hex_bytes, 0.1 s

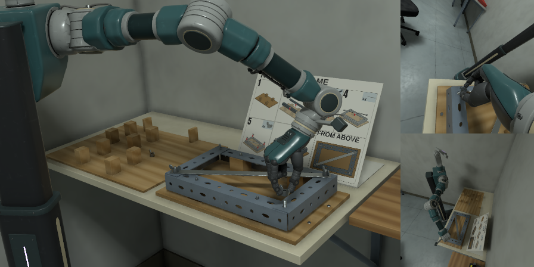R 156 528 1040, -1 100 0, -95 -1 -32, 5, tips 17 32 124, 16 60 125, 7 44 65, -10 42 57, -21 42 52. Base. Camera 633, -3 34 94, 100 7 0

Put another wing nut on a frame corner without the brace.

7FC803804800800800FFF800800800800800800800800800800800800800800800800800800
